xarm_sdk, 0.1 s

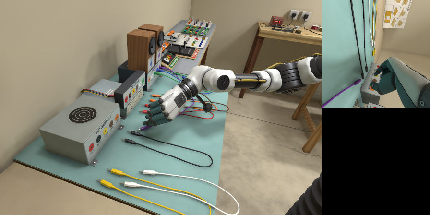R 570 -439 62, 75 -36 -56, 47 88 7, 8, tips 14 30 124, 15 64 126, 6 43 74, -10 41 65, -21 39 59. Base. Camera 710 26 464, -29 -75 -59, -95 32 6
arm.set_servo_cartesian([569.8, -439.5, 61.8, 172.7, 55.6, 145.8])
arm.set_gripper_position(73)
arm.move_thumb(14.4, 30.3, 124.1)
arm.move_index(15.1, 63.8, 125.6)
arm.move_middle(6.4, 43.3, 73.6)
arm.move_ring(-9.9, 40.6, 65.4)
arm.move_little(-21.4, 38.6, 59.0)
base.move(0.0, 0.0, 0.0)

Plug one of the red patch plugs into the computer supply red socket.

arm.set_servo_cartesian([559.2, -489.3, 67.9, 172.8, 55.5, 147.9])
arm.set_gripper_position(70)
arm.move_thumb(13.8, 29.9, 124.2)
arm.move_index(14.9, 63.5, 125.6)
arm.move_middle(6.3, 43.4, 74.1)
arm.move_ring(-9.9, 40.2, 65.7)
arm.move_little(-21.2, 38.6, 59.1)
base.move(0.0, 0.1, 0.0)
